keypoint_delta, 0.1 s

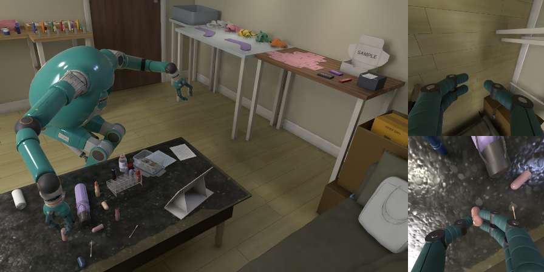R -488 956 835, 2 100 2, 100 -2 1, 9, tips 0 -12 144, 12 14 146, -12 13 146. L -57 863 1964, 49 86 12, 74 -48 46, 27, tips 0 23 145, 12 -21 146, -12 -21 146. Base. Camera 1438, 3 51 86, 100 -6 0

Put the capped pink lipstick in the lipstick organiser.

R504483506509499499491499500t500517493i500486495m500485495 L500500500503498502497502498t500501499i500500500m500500500 B500500500
